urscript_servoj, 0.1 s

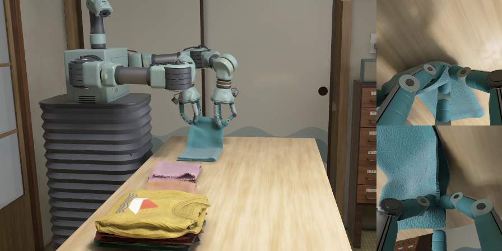R joints 88 11 -87 114 -137 112 125, 410 36 926, 15 7 -99, -52 86 -2, 3, tips 0 -11 143, 8 4 143, -7 4 143. L joints 94 11 -96 78 -117 111 29, 519 26 924, -12 6 -99, 99 -2 -12, 12, tips 0 22 143, 9 5 148, -9 4 149. Torso joints 332. Base. Camera 737 -1786 1290, -19 96 -20, 98 18 -3
servoj([1.5333, 0.1908, -1.5118, 1.9948, -2.3852, 1.9545, 2.1832]) # right
rq_move(249) # right
set_thumb([0.000, -0.011, 0.143]) # right
set_index([0.008, 0.004, 0.143]) # right
set_middle([-0.007, 0.004, 0.143]) # right
servoj([1.6451, 0.1870, -1.6788, 1.3589, -2.0350, 1.9458, 0.5066]) # left
rq_move(234) # left
set_thumb([0.000, 0.022, 0.143]) # left
set_index([0.009, 0.005, 0.148]) # left
set_middle([-0.009, 0.004, 0.149]) # left
set_torso([0.332])
set_base([0.000, 0.000, 0.0000])

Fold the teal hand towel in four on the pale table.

servoj([1.5324, 0.1955, -1.5067, 1.9989, -2.3793, 1.9537, 2.1819]) # right
rq_move(243) # right
set_thumb([0.000, 0.005, 0.134]) # right
set_index([-0.013, -0.007, 0.127]) # right
set_middle([0.013, -0.008, 0.127]) # right
servoj([1.6489, 0.1781, -1.6845, 1.3468, -2.0349, 1.9509, 0.4999]) # left
rq_move(192) # left
set_thumb([0.000, 0.011, 0.138]) # left
set_index([-0.029, 0.017, 0.119]) # left
set_middle([0.028, 0.016, 0.120]) # left
set_base([0.000, 0.000, 0.0002])
